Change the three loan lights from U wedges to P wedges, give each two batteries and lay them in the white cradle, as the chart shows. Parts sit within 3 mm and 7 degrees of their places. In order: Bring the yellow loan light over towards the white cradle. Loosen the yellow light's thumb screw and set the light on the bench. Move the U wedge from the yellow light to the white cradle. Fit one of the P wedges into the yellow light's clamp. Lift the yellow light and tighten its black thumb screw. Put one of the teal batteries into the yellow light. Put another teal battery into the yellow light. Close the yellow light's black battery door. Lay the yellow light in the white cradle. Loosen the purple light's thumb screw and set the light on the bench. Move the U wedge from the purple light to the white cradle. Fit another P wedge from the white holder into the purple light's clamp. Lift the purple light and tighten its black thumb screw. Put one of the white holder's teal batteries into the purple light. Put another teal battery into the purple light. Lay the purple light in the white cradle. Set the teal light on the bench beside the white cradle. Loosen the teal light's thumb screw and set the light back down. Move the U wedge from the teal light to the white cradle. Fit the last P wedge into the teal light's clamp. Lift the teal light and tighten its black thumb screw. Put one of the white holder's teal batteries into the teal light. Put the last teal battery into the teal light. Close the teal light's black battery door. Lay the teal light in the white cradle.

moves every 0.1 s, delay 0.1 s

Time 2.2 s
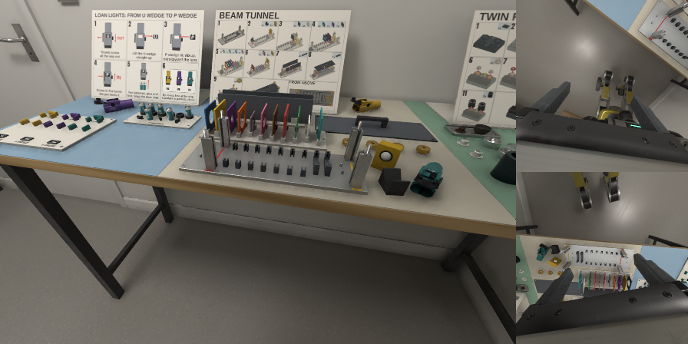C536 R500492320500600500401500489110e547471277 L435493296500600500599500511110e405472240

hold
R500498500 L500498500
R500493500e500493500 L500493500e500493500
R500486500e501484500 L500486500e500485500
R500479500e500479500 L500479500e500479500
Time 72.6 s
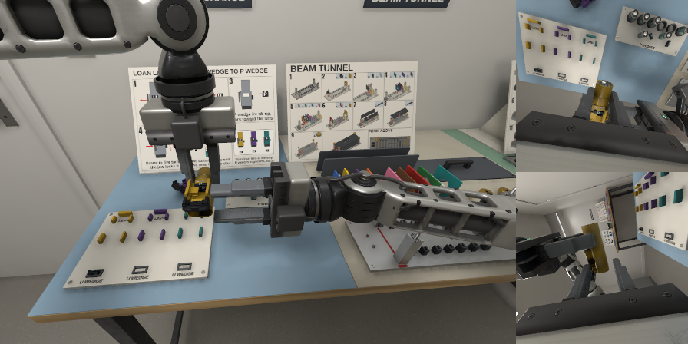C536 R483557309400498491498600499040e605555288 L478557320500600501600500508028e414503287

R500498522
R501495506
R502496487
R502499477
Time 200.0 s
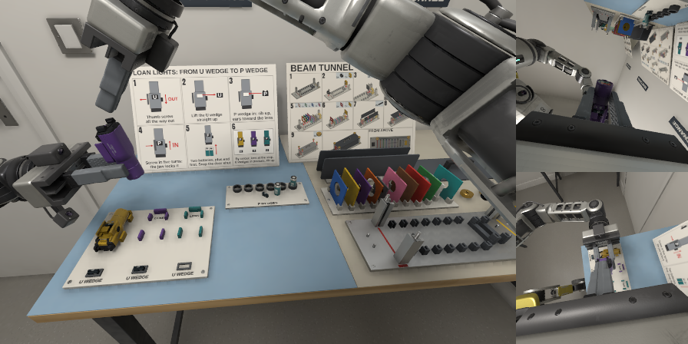C536 R448526324440580494491500600000e544512308 L448550324599489508492500600028e379561249

hold
hold
R515497501
R532495502500501499500 L500500500501501501500
R546497504498504498500 L502504500505505506500e506503510
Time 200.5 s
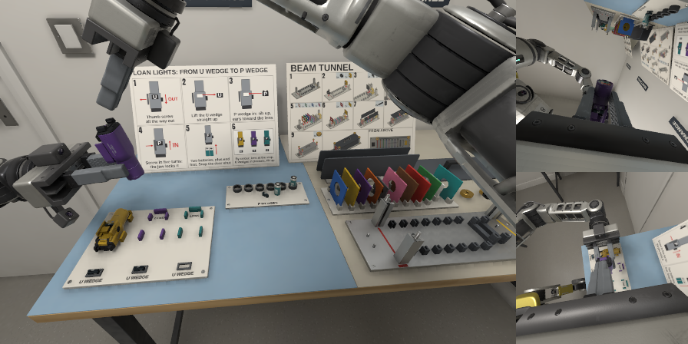C536 R452525324440580494491500600000e550512308 L448550324599489508492500600028e379561250

R552502504496507497540 L502509500511510513500e512506521
R556507504495511496540 L501514501515515518500
R557510503494513494526 L501517502518517522500
R557511502493514493500 L500517502519518524500
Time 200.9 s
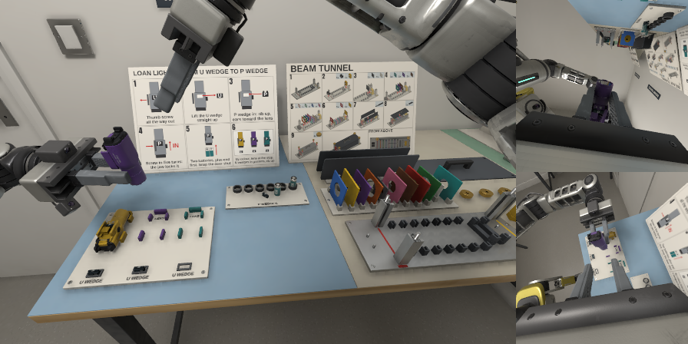C536 R475527326443582498504506600044e570514307 L449555324599510491511483598028e385561261

R556512502493514493500e543503488 L499518502519519524500
R556513503493514494500e543503485 L498518503519519523500
R556512503493515494500 L498517504520519523500
R557512502494515494500 L497517504520519524500
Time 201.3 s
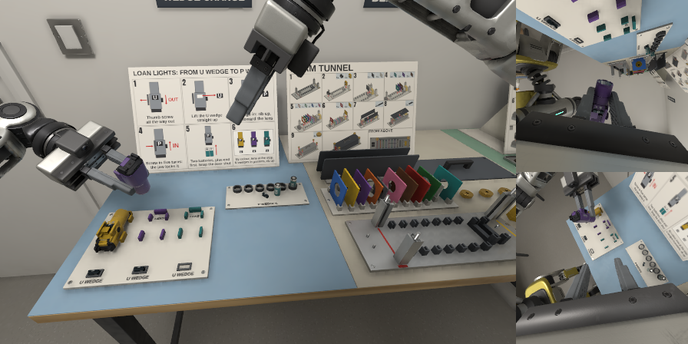C536 R499532327451587500526514596044e588516301 L448563325584548473546466582028e390554273

R557512502494515494500 L496517505520518524500
R556512502494515494500 L496516506520518523500e505478513
R556511503495515494500 L495516507519519523500e503477509
R556511503495515494500 L494515508519519523500e502476507
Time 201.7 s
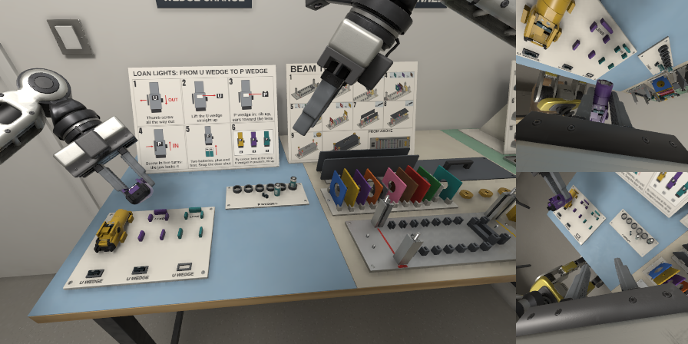C536 R520537328457590503545519587044e600519294 L447569327557577472574466558028e393548278

R556511503495515495500 L495514508520518523500e503481507
R556512502496515495500 L495513509520518523500
R556512502497516494500 L496514509519518523500
R556512503497516494500 L496521508515515519500
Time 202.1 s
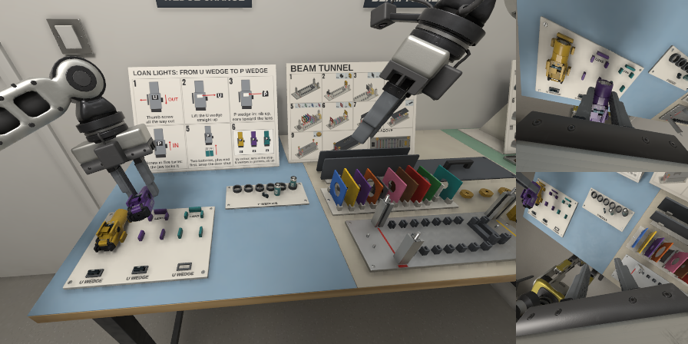C536 R544541329465593505565520573044e612522283 L444576331520597488595484527028e394541280

R556511503497516495500 L497529506512511514500
R556511503497516496500 L498533503506506508500
R556511503497516495500 L500530501
R557512503498516495500 L500522500
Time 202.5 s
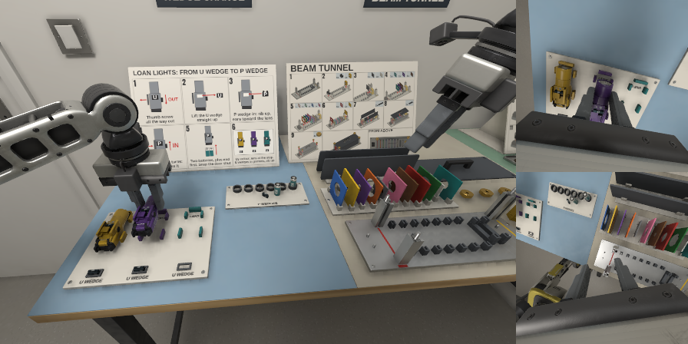C536 R571547330474596509584518552044e621527270 L443588334497600504600503508028e395544281

R556511503499516496500 L500515500
R556511502499516496500 L500507500
R556511502499517496500
R557511503499517496500
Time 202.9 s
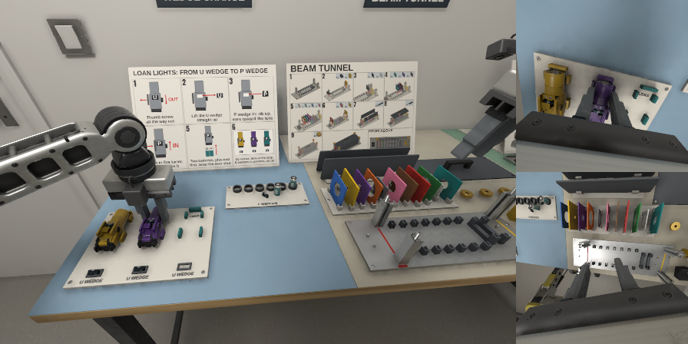C536 R592551331481598511593514533044e624529263 L443594334497600503600502508028e395546280

R557511503500517496500 L500500500500500500500
R556511503500516496500
R556511503501516496500
R556511503501517496500
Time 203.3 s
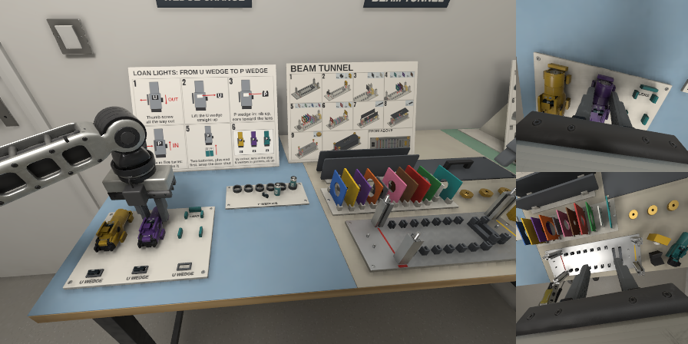C536 R617556332489598514599509509044e626531258 L443594334497600504600502508028e395546280

R556511503501517496500
R556511504502516496500
R556511504502516496500e498497505
R556510504503517497500e496495510
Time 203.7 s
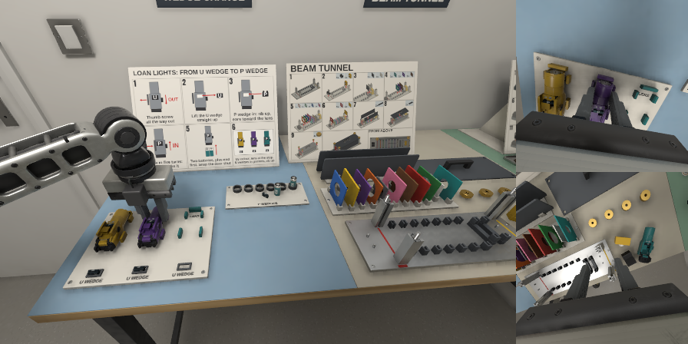C536 R644562333499598517598504481044e626531258 L443594334498600504600502508028e395546280

R555511504503517497500e495495514
R552515504503515496500
R546521504502513496500
R531529502501509498500
